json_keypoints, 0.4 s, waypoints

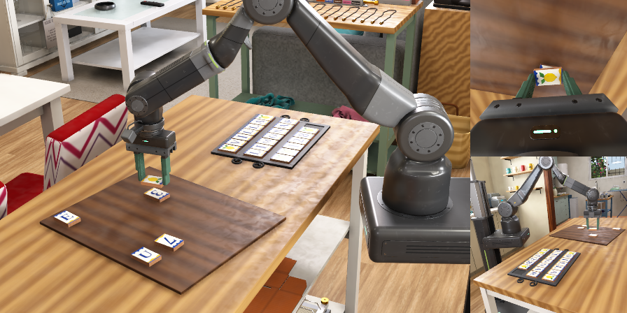R 669 -78 68, 0 0 -100, 96 -29 0, 55. Camera 353 1395 834, 7 -90 -43, -100 -7 -2
{"arm": {"points": [668.7, -78.3, 187.8, 633.4, -66.9, 67.8, 704.6, -88.9, 67.9]}}

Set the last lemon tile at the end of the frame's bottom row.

{"arm": {"points": [606.5, -148.7, 188.5, 575.6, -153.3, 68.7, 636.4, -144.1, 68.4]}}
